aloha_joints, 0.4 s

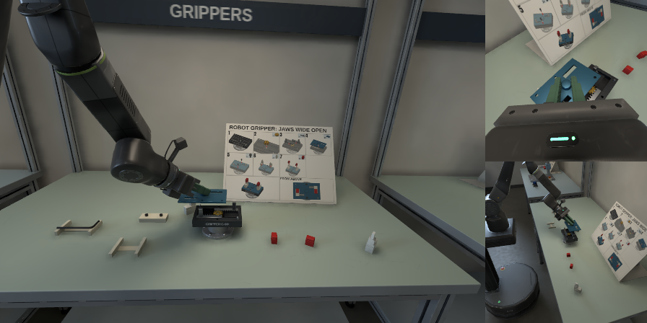R joints 4 40 100 75 -32 131, 578 -164 111, 61 -55 -57, -67 -74 1, 19. Torso joints 497. Base. Camera -1 -278 396, 95 0 -32, 1 -100 4
[0.065, 0.702, 1.748, 1.316, -0.556, 2.285, 0.17, 0.497, 0.000, 0.000, 0.000]

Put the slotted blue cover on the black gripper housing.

[0.125, 0.692, 1.816, 1.138, -0.539, 2.430, 0.00, 0.497, 0.000, 0.000, 0.000]
